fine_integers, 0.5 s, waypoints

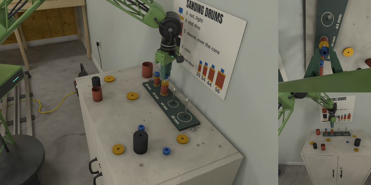R 1019 74 103, 0 -1 -100, -53 -85 1, 25. Base. Camera 1049 -810 656, -13 80 -59, 98 17 1
101910,7373,10308,30118,-8714,-53,2487,0,0,0

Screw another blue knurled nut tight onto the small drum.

102067,7631,9611,30140,-8767,-19,1525,9,0,1
